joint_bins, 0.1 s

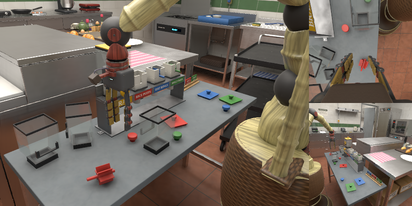R joints -49 9 27 91 -1 53 134, 399 417 178, 0 -2 -100, -100 -9 1, 53. Torso joints 110. Base. Camera -149 815 566, 64 -64 -43, -70 -72 3

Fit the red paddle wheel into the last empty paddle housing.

123 136 128 122 129 126 146 103 128 128 128 128
